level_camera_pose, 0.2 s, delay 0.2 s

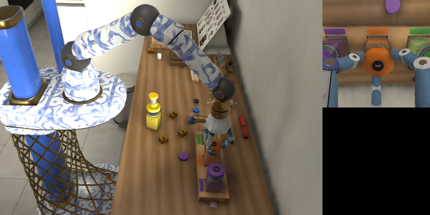R 202 819 789, 0 100 0, 54 0 84, 51, tips 0 -31 146, 32 18 146, -28 17 146. Base. Camera 943, 1 63 77, 100 -1 0
R551705447500600500554500584051t500500500i500500500m500500500 B500500500

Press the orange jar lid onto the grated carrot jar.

R551707447500600500554500584035t500542474i450472460m548472458
